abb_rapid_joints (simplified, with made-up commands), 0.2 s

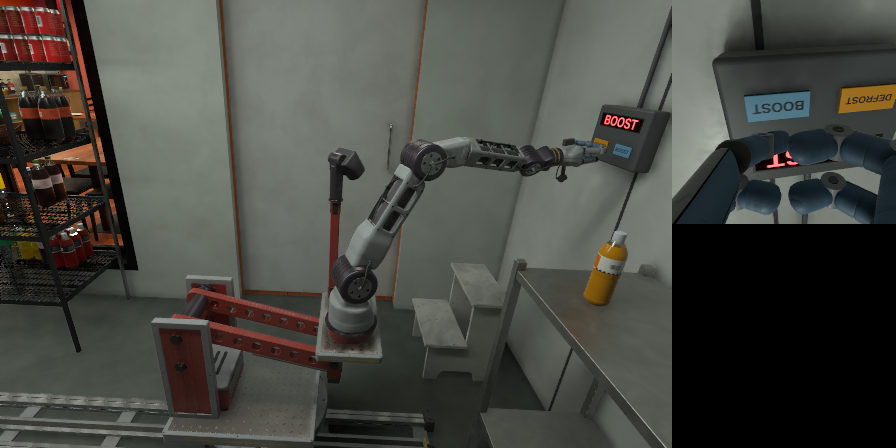R joints -18 22 77 30 -20 -120, 1097 206 1183, 98 14 15, -14 99 0, 0, tips 0 -2 148, 18 11 108, -18 11 108, -18 -11 108. Torso joints 102. Base. Camera 259 -1010 1398, -1 92 -39, 100 3 3
MoveAbsJ [-17.6,21.7,76.7,29.8,-19.6,-119.7], v10, fine, tool0;
g_MoveTo 0.0;
Set_thumb [0.3,-1.8,148.1];
Set_index [18.4,11.2,108.4];
Set_middle [-18.4,11.2,108.3];
Set_ring [-18.4,-11.1,108.5];
Set_torso [102.0];
Set_base [0.0,0.0,0.0];

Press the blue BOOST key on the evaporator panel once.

MoveAbsJ [-18.8,16.8,83.9,29.9,-22.0,-119.5], v200, fine, tool0;
Set_thumb [0.3,-0.3,147.2];
Set_index [18.4,11.1,108.2];
Set_middle [-18.4,11.3,108.6];
Set_ring [-18.4,-11.5,108.1];
Set_base [0.1,0.0,0.0];
